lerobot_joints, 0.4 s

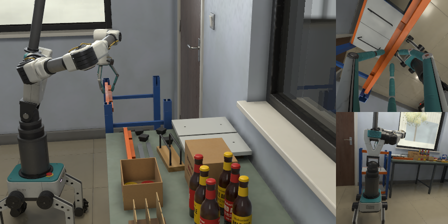R joints 124 35 -91 114 -72 92 70, 447 -39 907, 3 2 -100, -99 -17 -3, 45, tips 0 -30 199, 24 14 200, -24 14 199. Torso joints 172. Base. Camera 781 -2382 1620, 0 94 -34, 100 0 -1
{"j1.pos": 124.2, "j2.pos": 35.1, "j3.pos": -90.6, "j4.pos": 114.4, "j5.pos": -72.1, "j6.pos": 91.9, "j7.pos": 70.0, "grip.pos": 26, "thumb_x.pos": 0.0, "thumb_y.pos": -30.3, "thumb_z.pos": 199.5, "index_x.pos": 24.4, "index_y.pos": 14.0, "index_z.pos": 199.5, "middle_x.pos": -24.3, "middle_y.pos": 14.1, "middle_z.pos": 199.1, "t1.pos": 171.8, "forward.pos": 0.0, "left.pos": 0.0, "turn_left.pos": 0.0}

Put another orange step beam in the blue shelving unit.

{"j1.pos": 126.5, "j2.pos": 52.3, "j3.pos": -88.6, "j4.pos": 121.2, "j5.pos": -78.4, "j6.pos": 93.5, "j7.pos": 60.4, "grip.pos": 25, "thumb_x.pos": 0.0, "thumb_y.pos": -28.9, "thumb_z.pos": 199.5, "index_x.pos": 24.6, "index_y.pos": 13.9, "index_z.pos": 199.5, "middle_x.pos": -24.4, "middle_y.pos": 14.1, "middle_z.pos": 199.1, "t1.pos": 172.2, "forward.pos": 0.1, "left.pos": -0.1, "turn_left.pos": 0.0}
